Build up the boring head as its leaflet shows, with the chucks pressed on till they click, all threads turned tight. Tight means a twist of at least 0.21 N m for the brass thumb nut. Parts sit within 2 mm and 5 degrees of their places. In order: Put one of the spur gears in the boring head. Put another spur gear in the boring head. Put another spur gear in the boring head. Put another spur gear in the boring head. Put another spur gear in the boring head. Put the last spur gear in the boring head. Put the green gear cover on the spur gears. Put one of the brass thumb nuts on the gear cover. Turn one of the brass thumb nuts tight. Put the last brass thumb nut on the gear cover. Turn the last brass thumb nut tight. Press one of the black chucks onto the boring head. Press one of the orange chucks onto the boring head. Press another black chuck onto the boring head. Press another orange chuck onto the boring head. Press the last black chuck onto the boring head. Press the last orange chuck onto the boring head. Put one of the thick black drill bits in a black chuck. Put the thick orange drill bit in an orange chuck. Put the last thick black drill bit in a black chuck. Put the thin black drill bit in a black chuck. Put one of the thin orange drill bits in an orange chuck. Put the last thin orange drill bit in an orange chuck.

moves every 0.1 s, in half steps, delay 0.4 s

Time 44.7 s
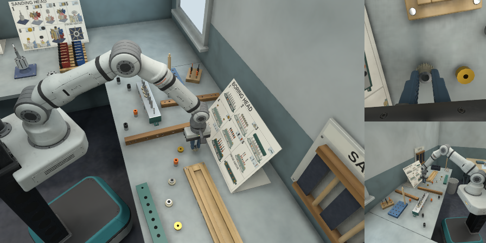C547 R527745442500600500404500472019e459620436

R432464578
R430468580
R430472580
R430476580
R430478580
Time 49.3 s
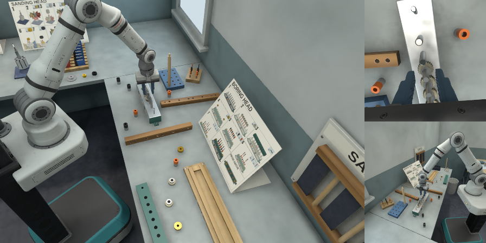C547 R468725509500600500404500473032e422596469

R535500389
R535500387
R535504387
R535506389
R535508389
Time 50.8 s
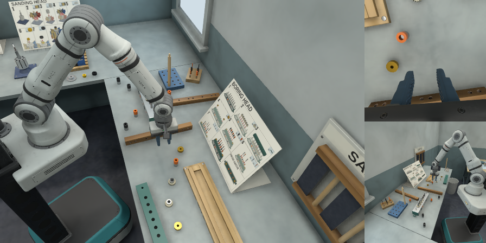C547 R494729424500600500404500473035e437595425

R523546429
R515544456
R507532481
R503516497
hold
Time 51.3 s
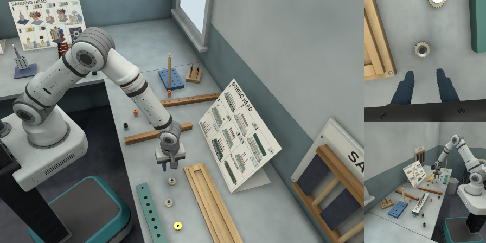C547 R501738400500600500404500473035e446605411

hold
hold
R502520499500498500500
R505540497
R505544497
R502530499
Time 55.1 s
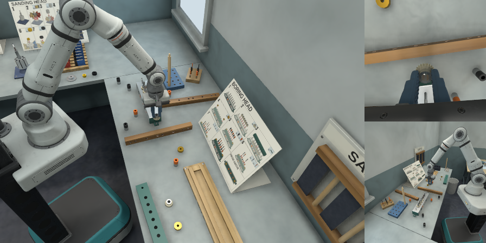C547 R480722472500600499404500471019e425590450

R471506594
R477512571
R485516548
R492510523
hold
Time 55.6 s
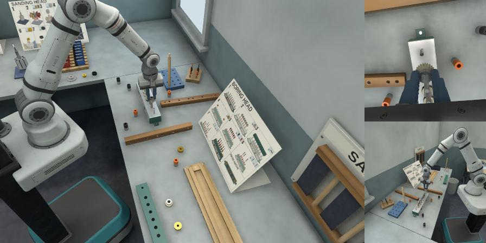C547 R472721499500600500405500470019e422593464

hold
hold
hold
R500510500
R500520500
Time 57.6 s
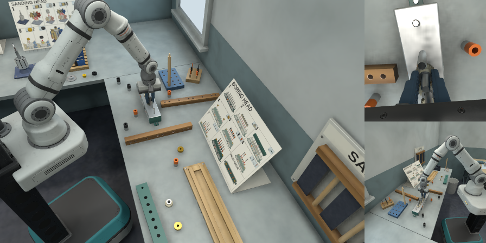C547 R469739508500600500404500471019e429603474

R499496498
R500472498
R501444496
R505430479
R509436453
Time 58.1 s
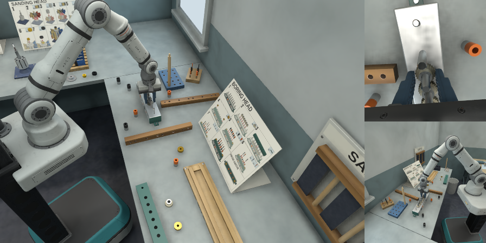C547 R469739508500600500404500471032e429603473

R519456422
R524478401
R526494389
R527500387500500500503
R525504385
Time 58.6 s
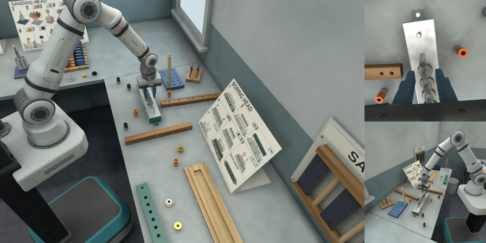C547 R471725499500600500404500471032e424594464

R527508385
R527510387
R527512387498502500500
R527514387
R527516387
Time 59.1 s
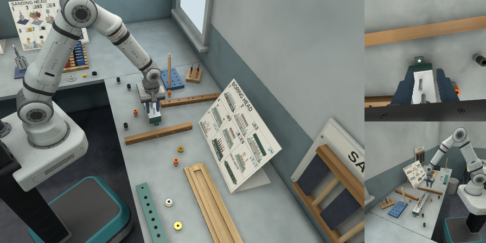C547 R478725467500600501404500471035e427591449

R527516387
R527516387
R527518387
R528520390
R528518390
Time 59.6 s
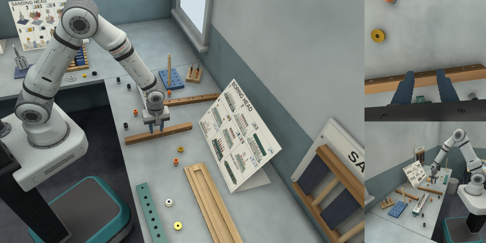C547 R485729438500600501404500472035e433592434

R527518387
R529520388
R527522387498502500500
R526520389
R526520389
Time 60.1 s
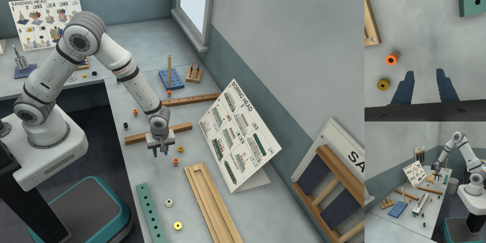C547 R490733412500600501404500472035e439597418

R527522395
R525522405
R519520428
R512518451
R506512477
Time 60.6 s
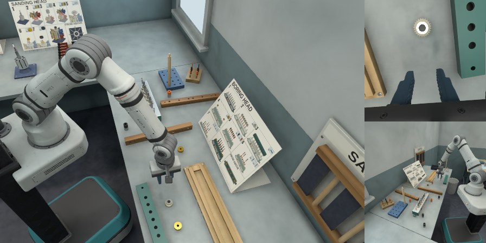C547 R497739382500600500404500472035e444605402

hold
hold
hold
hold
R502520499
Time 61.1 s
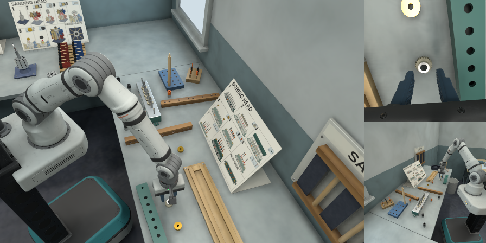C547 R499743373500600500404500472035e446611395

R505540497
R505544497
R502530499
R500512500
R500504500
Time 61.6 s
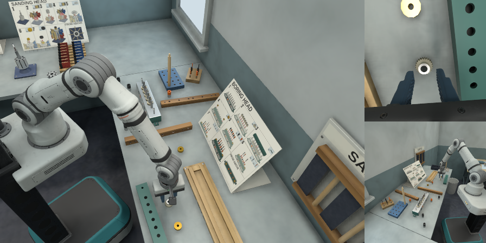C547 R499746373500600500404500472035e448613395

hold
R500500500502500500465
hold
hold
hold
hold
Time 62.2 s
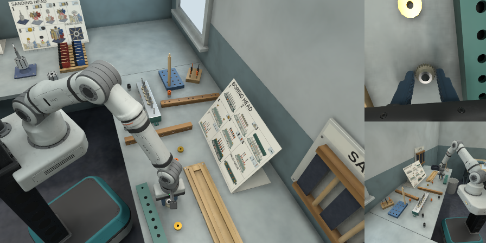C547 R500750372500600500404500472035e449616394

hold
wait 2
R499476504
R497450512
R491430537
R484430566500502500500
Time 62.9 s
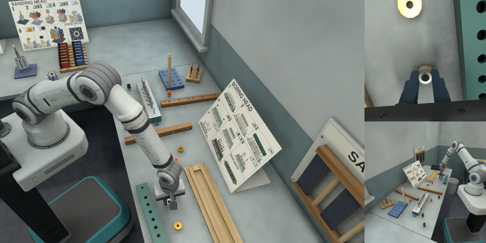C547 R500750372500600500404500472019e449616394

R478440591
R475452605
R472464608500502500500
R472470610
R473474613
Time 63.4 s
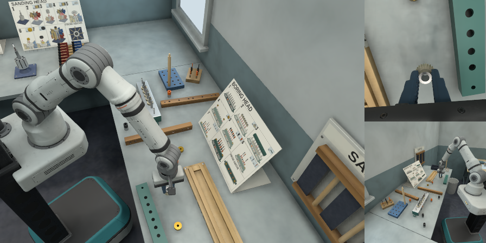C547 R497735387500600500404500473019e442604403

R473476613
R473478613
R473480613502502500500
R473482613
R473484613
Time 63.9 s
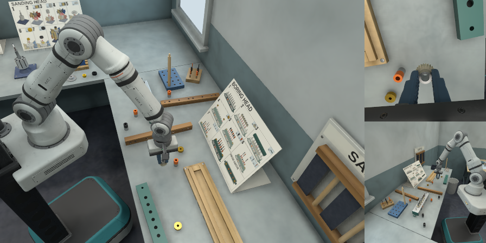C547 R491728413501600500403500474019e435594419

R473484613500502502500
R473486613
R473488615
R475490615502502500500
R475492615
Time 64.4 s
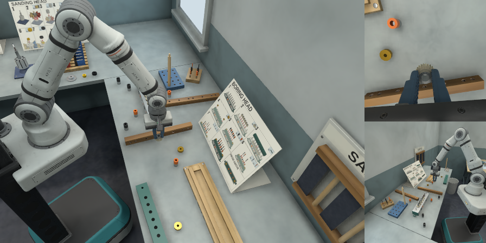C547 R485723442500600500403500475019e429590434

R475494613
R473496615
R473498613
R476502609502502500500
R479506598
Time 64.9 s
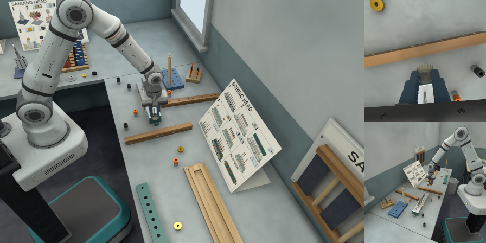C547 R478721474500600499403500477019e425589449

R484512576
R488514551
R494510523
R498504508
hold
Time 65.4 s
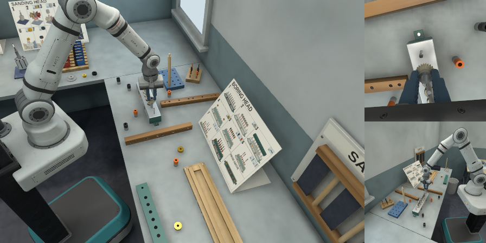C547 R473722497500600500403500478019e423593462

R500500500
R502500500
R500510498
R500520498500498498500
R500522498
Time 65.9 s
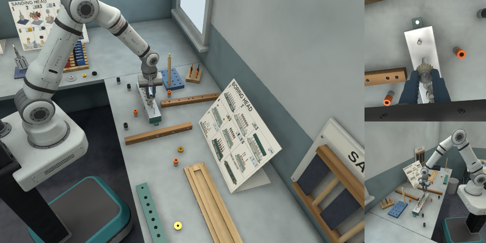C547 R472723500500600500403500478019e423594464

R500518500
R500522500
R500532500
R500540500
R500542500
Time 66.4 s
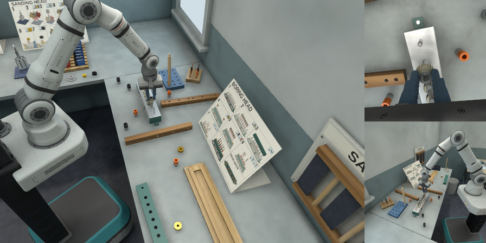C547 R472727500500600500403500477019e425596465

R500538500
R500532500
R500518500
R500506500
hold
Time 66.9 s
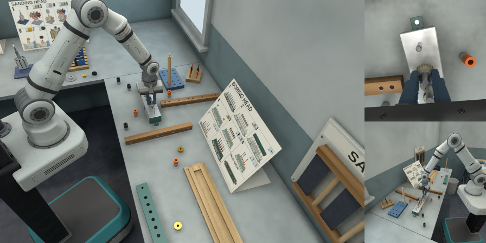C547 R472737500500600500403500477019e430601468

hold
R500500500500500500513
hold
hold
hold
R498484500
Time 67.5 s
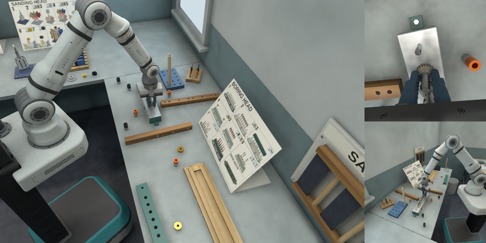C547 R472739500500600501403500477019e431602469

R500456500
R501434488
R503430464
R506442432500498502500
R509460403
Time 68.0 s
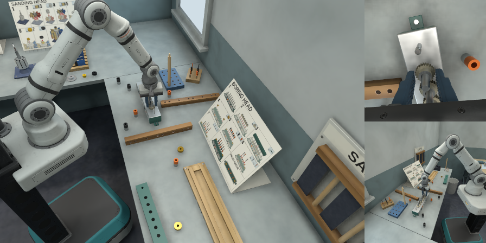C547 R472736500500600501403500477032e429600468

R510476387498496500500
R510484381498496500500
R510488381500496500531
R512490382500496500500
R512492382498496500500
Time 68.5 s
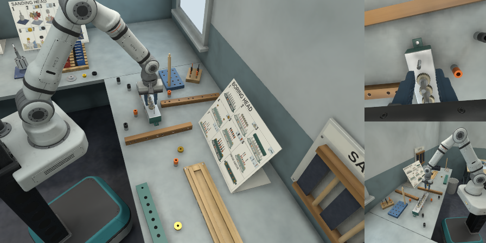C547 R474723482500600501403500475032e423590454

R512494382498496500500
R510496381498496500500
R512496380500496500500
R512498380498496500500
R512500380498496500500
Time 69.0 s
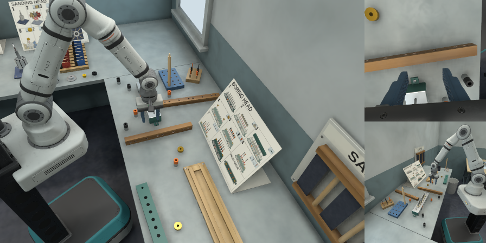C547 R476720452500600501404500472063e422586438

R512500382498496500500
R512500380500496502500
R512500380498496501500
R514502380498496500500
R514504380498496500500
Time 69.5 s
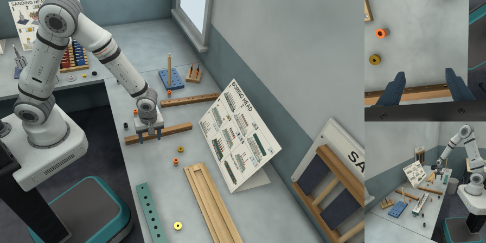C547 R478720421500600501405501469063e423586424

R512504380498496500500
R514506380498496500500
R514506380498496500500
R513508384500496500500
R512512390500496500500
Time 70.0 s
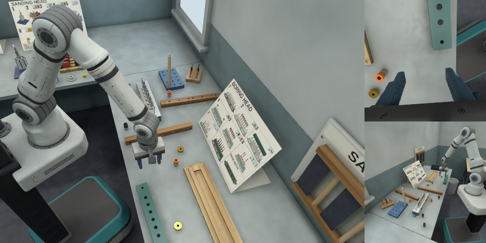C547 R480720391500600501406500466063e425589409

R510514408498496500500
R508516432
R505514462
R502508484
hold
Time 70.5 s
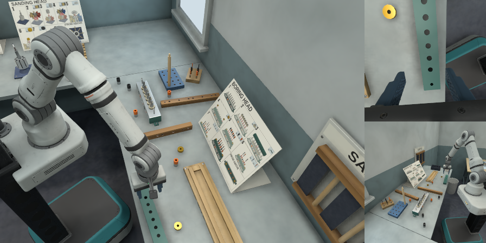C547 R483723362500600501407500462063e428595394

hold
hold
R502524500
R502548499
R504570499
R505574497
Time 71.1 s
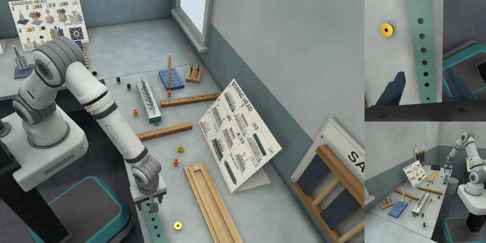C547 R483724357500600500408500462063e429597391

R502572499
R500566498
R500556500
R500546502
R500534500
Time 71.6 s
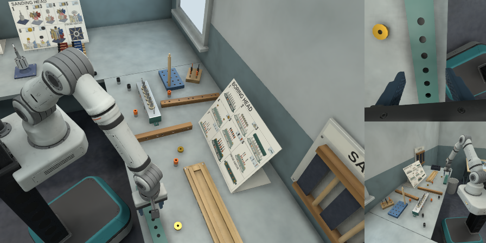C547 R484739357500600500408500462063e437607386

R500524500
R500512500
hold
hold
R500500500500500500460
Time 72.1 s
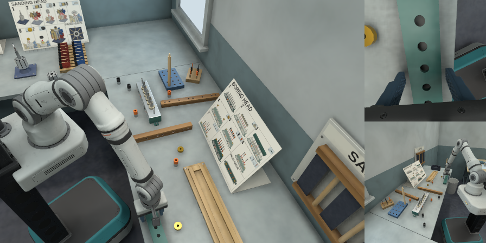C547 R484751357500600500408500462063e442614383

R500500500500500500460
R500500500500500500460
R500498500500500500460
R500498500500500500460
R500498500500500500490
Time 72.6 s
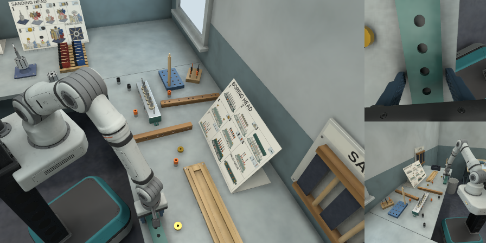C547 R484752357500600500408500462058e442614383

R500498500500500500490
R500498500500500500490
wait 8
R499474504
R495452511
R489434537
R483432564
R479438588
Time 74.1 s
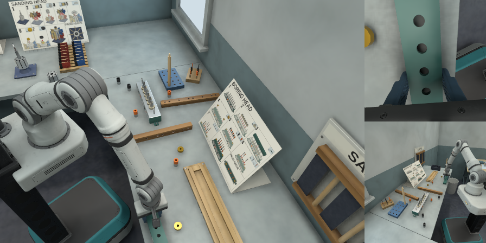C547 R484751357500600500408500462048e442613384

R474452599
R473464607502502500500
R473468607
R472472608
R472474608
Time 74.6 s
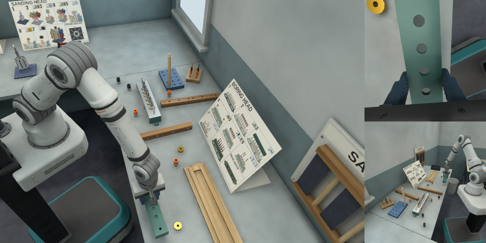C547 R480735376500600499407500462048e434599396

R472478608
R472478608500502500500
R470480608
R472480608
R472482608
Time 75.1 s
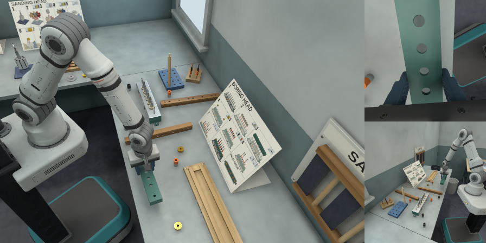C547 R474729401500600500407500463048e428590413

R472484608
R472484608
R472484610
R474486611502502500500
R472488610
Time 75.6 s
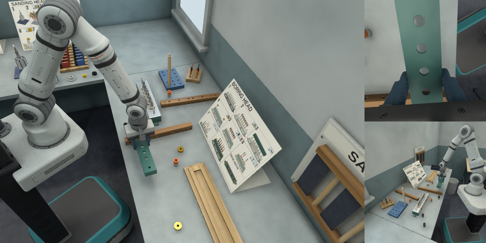C547 R467725429501600499407500464048e422585428

R472488608
R474488609
R474490611
R474490611
R474492611500502502500
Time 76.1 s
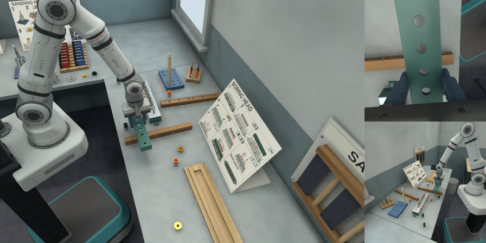C547 R460722460501600500406500465048e416583441

R474494611
R473496613
R474498611502500500500
R475500605
R478506593
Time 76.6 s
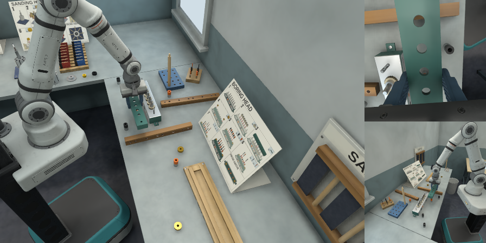C547 R453720488500600499406500466048e412584455

R483510572
R488512549
R496508526
hold
hold
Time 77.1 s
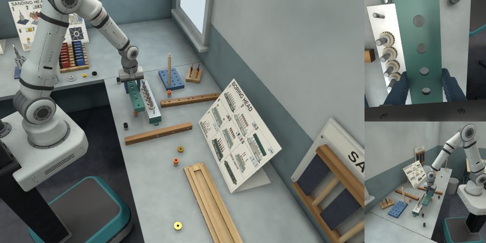C547 R448722509500600500406500466048e410589467

hold
R522498509
R547502517
R562504523
R562506523
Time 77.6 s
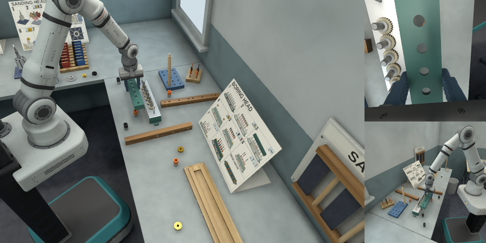C547 R448723513500600500406500466048e411590470

R557506522
R547510519
R528514511
R511518505
R502520500
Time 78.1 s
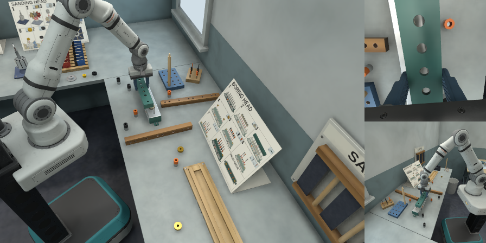C547 R461725518499600500406499466048e419596473

R498526500
R498536500
R498544500
R500544498
R500538500
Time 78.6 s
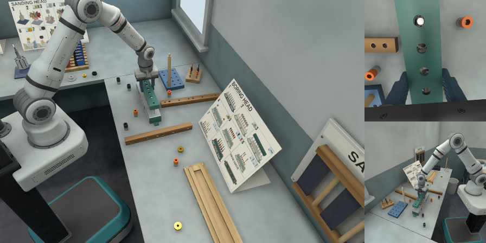C547 R465731519500600500406500466048e423600476

R500520500
R500506500
hold
hold
R500500500500502500513
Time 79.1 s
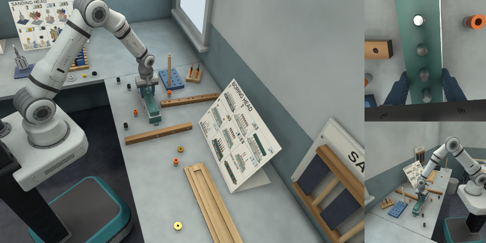C547 R465741519500600500406500466048e427606480

hold
hold
R500498500
hold
hold
R500500498500500500500
